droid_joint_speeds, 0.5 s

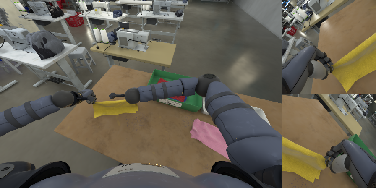R joints 77 11 -100 105 35 -87 100, 488 51 93, 4 0 -100, 100 0 4, 0, tips 16 45 122, 22 57 126, 4 56 124, -13 51 122, -28 53 109. L joints 36 76 -55 127 36 -58 60, 462 308 105, 4 0 -100, -100 1 -4, 0, tips 16 -44 122, 20 -56 125, 4 -53 124, -13 -51 122, -27 -52 109. Torso joints 716. Base. Head 0 52. Camera 125 0 620, 61 0 -79, 0 -100 0

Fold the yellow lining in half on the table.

[-0.05, -0.03, -0.05, -0.28, -0.04, 0.23, -0.09, 1.00, 0.000, 0.000, 0.000, 0.000, 0.000, 0.000, 0.000, 0.000, 0.000, 0.000, 0.000, 0.000, 0.000, 0.000, 0.000, 0.01, -0.23, -0.04, -0.30, -0.06, 0.06, -0.12, 1.00, 0.000, 0.000, 0.000, 0.000, 0.000, 0.000, 0.000, 0.000, 0.000, 0.000, 0.000, 0.000, 0.000, 0.000, 0.000, 0.000, 0.000, 0.000, 0.000, 0.00, 0.00]
